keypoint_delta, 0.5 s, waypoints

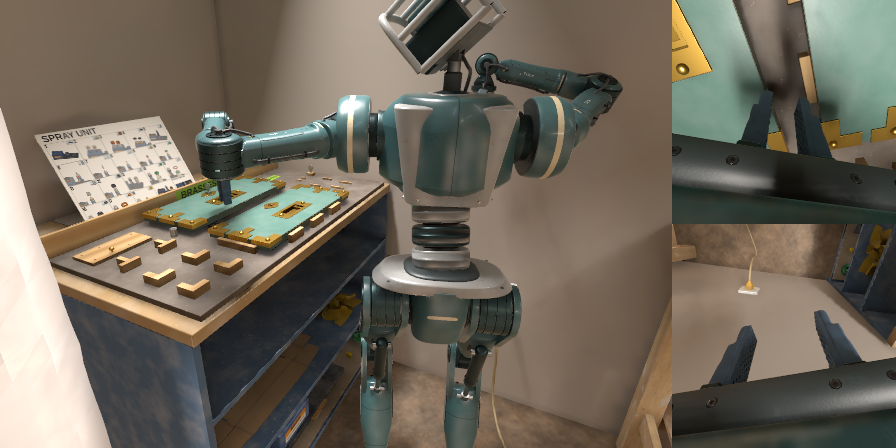R 429 233 1221, 0 100 0, -99 0 12, 60. L -315 369 1068, 1 100 0, 57 -1 -82, 24. Base. Camera 461, 0 39 92, 100 1 0

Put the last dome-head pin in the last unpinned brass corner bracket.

R500500500500500500500500500 L357500380509501508489501488 B500500500
